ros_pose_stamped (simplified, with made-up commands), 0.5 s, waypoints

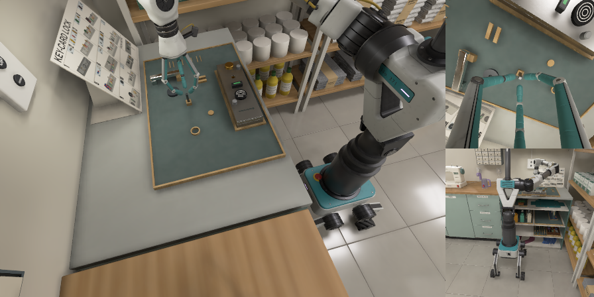R 632 -289 943, -1 0 -100, 7 100 0, 23, tips 0 -18 200, 16 9 200, -15 9 199. Base. Camera 609 313 1466, -7 -53 -84, -97 24 -7
pose: {position: {x: 0.6322, y: -0.2892, z: 0.9425}, orientation: {x: -0.036, y: -0.999, z: -0.001, w: 0.004}}
gripper: {position: 0.0233}
thumb: {thumb_x: 0.0000, thumb_y: -0.0184, thumb_z: 0.1995}
index: {index_x: 0.0156, index_y: 0.0090, index_z: 0.1995}
middle: {middle_x: -0.0154, middle_y: 0.0088, middle_z: 0.1994}
base: {forward: 0.0000, left: 0.0000, turn_left: 0.000}

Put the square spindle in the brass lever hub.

pose: {position: {x: 0.6313, y: -0.2899, z: 0.9171}, orientation: {x: -0.018, y: -1.000, z: 0.002, w: 0.002}}
gripper: {position: 0.0247}
thumb: {thumb_x: 0.0000, thumb_y: -0.0188, thumb_z: 0.2001}
index: {index_x: 0.0160, index_y: 0.0093, index_z: 0.2003}
middle: {middle_x: -0.0155, middle_y: 0.0090, middle_z: 0.1995}
base: {forward: -0.0001, left: 0.0001, turn_left: 0.000}
